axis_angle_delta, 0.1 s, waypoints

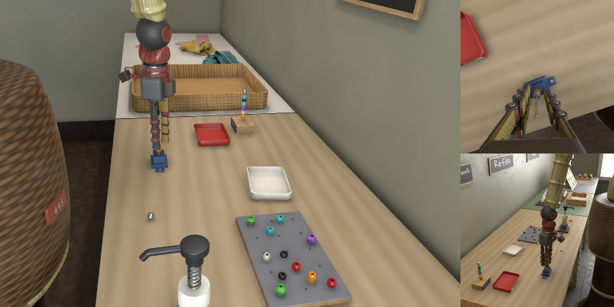R 266 447 76, 0 1 -100, -7 -100 -1, 28. Camera 471 -476 531, -1 88 -47, 100 4 5

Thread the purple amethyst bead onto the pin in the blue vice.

position: 0.1 0.0 2.1; rotation: -0.96 0.28 0.03 0.5
